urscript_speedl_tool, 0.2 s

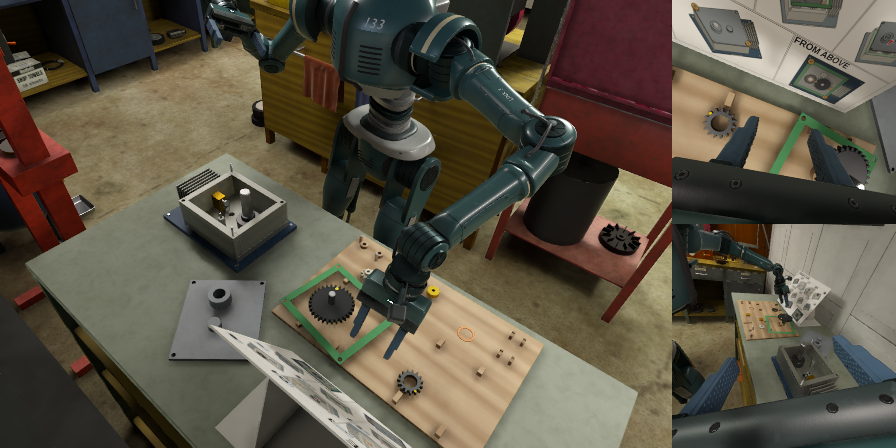R -222 453 1121, 41 25 -87, -77 -41 -48, 110. L 86 695 439, -31 93 -22, -84 -15 52, 58. Base. Camera 800, 2 69 73, 100 -3 0

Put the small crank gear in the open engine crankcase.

speedl(in_tool([0.000, 0.000, 0.000, 0.00, 0.00, 0.00]), a=5) # right
rq_move(0) # right
speedl(in_tool([-0.018, -0.146, -0.013, 0.22, -0.47, -0.40]), a=5) # left
rq_move(119) # left
set_base([0.000, 0.000, 0.00])
